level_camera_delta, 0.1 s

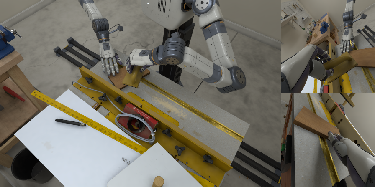R -154 862 758, 5 98 -18, 29 -19 -94, 30, tips 56 104 74, 27 144 97, 4 154 102, -18 145 97, -40 121 88. L -11 645 555, -19 98 10, 89 21 -40, 21, tips 15 -28 124, 21 -64 126, 4 -64 125, -12 -62 122, -28 -60 109. Base. Camera 846, 0 83 55, 100 -1 0

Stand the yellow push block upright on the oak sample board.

R499505502504500501485i500500500m500489510r500500500l499502497 L478509552500514500485t501478493i499514496m500504498r501504499l500499500 B500500500
